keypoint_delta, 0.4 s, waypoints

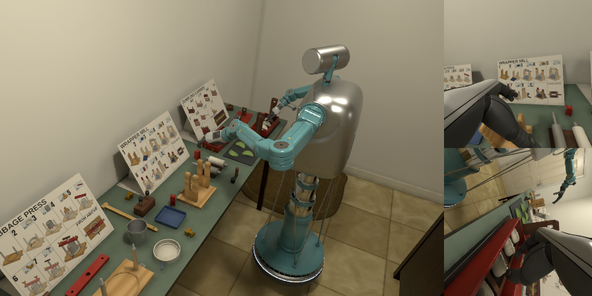R 395 1105 2004, -52 83 20, -48 -9 -87, 16, tips 15 25 124, 15 68 125, 7 44 74. L 14 899 1341, -3 87 50, 100 0 6, 96, tips 15 12 123, 21 -106 124, 4 -106 125. Base. Camera 1175, 4 56 83, 100 -7 0

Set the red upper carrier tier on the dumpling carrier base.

R477475500582526495588538509t500505500i500494500m500500500 L500500500t500500500i500500500m500500500
